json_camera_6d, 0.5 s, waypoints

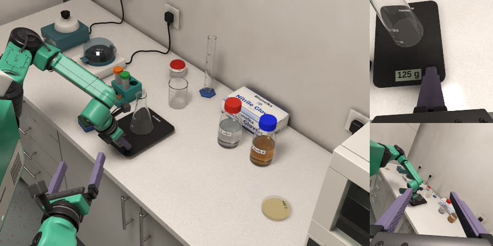R -217 85 1090, 7 -60 79, 93 -24 -27, 80. L -190 74 1714, 32 44 84, 69 50 -52, 0. Camera 2145, 4 -75 -66
{"right": {"position": [-0.217, 0.085, 1.090], "rotation": [-0.350, -0.761, -0.547, 0.934, -0.238, -0.268], "gripper": 0.080}, "left": {"position": [-0.190, 0.074, 1.714], "rotation": [0.656, -0.741, 0.144, 0.686, 0.505, -0.525], "gripper": 0.000}}

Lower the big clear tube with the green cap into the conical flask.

{"right": {"position": [-0.217, 0.085, 1.090], "rotation": [-0.352, -0.760, -0.547, 0.933, -0.238, -0.269], "gripper": 0.080}, "left": {"position": [-0.208, 0.009, 1.688], "rotation": [0.558, -0.803, 0.210, 0.787, 0.432, -0.440], "gripper": 0.012}}
